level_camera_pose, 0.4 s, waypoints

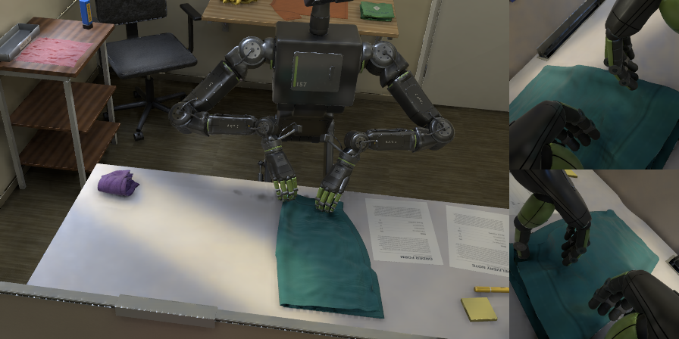R 156 1229 1539, 11 99 -2, 39 -6 -92, 52, tips 15 13 124, 21 80 125, 4 80 125, -12 80 121, -28 83 109. L 280 1243 1509, -9 100 1, 55 4 83, 51, tips 15 -14 124, 21 -80 126, 4 -80 126, -12 -81 121, -27 -83 109. Base. Camera 2027, 2 60 80, 100 -4 0
R539807635511599498539494408052t500500500i500500500m500500500r500500500l500500500 L570811627491600501555504583051t500500500i500500500m500500500r500500500l500500500 B500500500

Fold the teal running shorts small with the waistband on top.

R541811635510599499537495407052 L570815628492600501554503584051
